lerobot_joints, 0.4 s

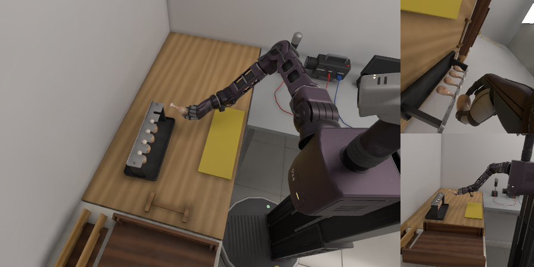R joints 8 86 -56 98 -114 -38 111, 454 -393 1027, 93 -24 -27, 27 96 10, 18, tips 13 18 104, 13 60 105, 6 38 52, -8 35 47, -18 35 42. Torso joints 805. Base. Camera 401 222 1856, -1 -52 -85, -100 0 1
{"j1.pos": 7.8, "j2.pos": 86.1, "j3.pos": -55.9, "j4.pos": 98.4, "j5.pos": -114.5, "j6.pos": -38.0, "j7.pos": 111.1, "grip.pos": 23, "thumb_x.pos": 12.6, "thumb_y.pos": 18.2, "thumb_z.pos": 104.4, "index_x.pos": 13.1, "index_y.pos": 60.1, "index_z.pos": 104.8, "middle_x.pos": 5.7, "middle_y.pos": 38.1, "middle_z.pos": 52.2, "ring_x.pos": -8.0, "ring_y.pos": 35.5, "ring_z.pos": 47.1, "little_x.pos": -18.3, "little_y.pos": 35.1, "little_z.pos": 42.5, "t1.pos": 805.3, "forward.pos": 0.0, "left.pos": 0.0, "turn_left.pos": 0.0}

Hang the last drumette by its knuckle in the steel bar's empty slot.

{"j1.pos": 25.7, "j2.pos": 78.4, "j3.pos": -59.4, "j4.pos": 91.5, "j5.pos": -140.9, "j6.pos": -17.4, "j7.pos": 137.3, "grip.pos": 4, "thumb_x.pos": 13.8, "thumb_y.pos": 26.0, "thumb_z.pos": 102.8, "index_x.pos": 13.9, "index_y.pos": 51.8, "index_z.pos": 103.1, "middle_x.pos": 5.7, "middle_y.pos": 38.1, "middle_z.pos": 52.1, "ring_x.pos": -8.2, "ring_y.pos": 34.8, "ring_z.pos": 47.8, "little_x.pos": -18.1, "little_y.pos": 35.2, "little_z.pos": 42.4, "t1.pos": 805.3, "forward.pos": -0.2, "left.pos": 0.0, "turn_left.pos": 0.0}
